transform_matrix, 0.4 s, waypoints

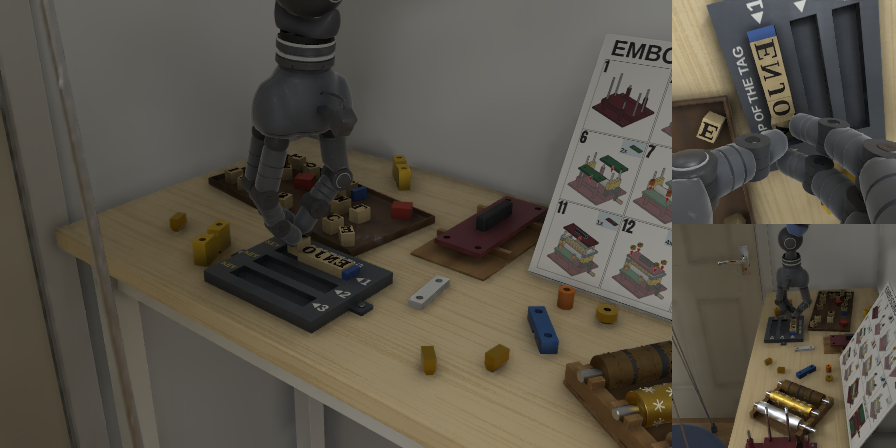R 584 -88 55, 2 10 -100, -75 66 5, 0, tips 0 -9 176, 15 13 179, -15 5 176. Base. Camera -155 -378 423, 86 28 -43, 31 -95 -2
matrix: -0.662 -0.749 0.020 0.584 -0.745 0.660 0.097 -0.088 -0.085 0.049 -0.995 0.055; gripper: 0.000; thumb: 0.000 -0.009 0.176; index: 0.015 0.013 0.179; middle: -0.015 0.005 0.176
base: 0.000 0.000 0.000

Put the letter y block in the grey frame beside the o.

matrix: -0.661 -0.750 0.021 0.581 -0.745 0.660 0.097 -0.088 -0.087 0.048 -0.995 0.050; thumb: 0.000 0.001 0.172; index: 0.015 0.003 0.175; middle: -0.015 0.003 0.175
